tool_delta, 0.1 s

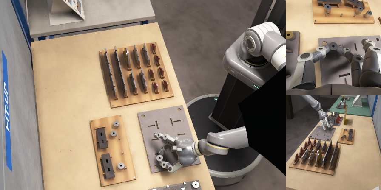R 129 1445 580, -69 72 8, -4 -14 99, 20, tips 0 -24 176, 30 95 177, 0 20 178, -30 95 177. Base. Camera 1477, 2 85 53, 100 -3 0

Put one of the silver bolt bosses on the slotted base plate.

R499500501500500500485t500507498i500500500m500489496r500500500 B500500500
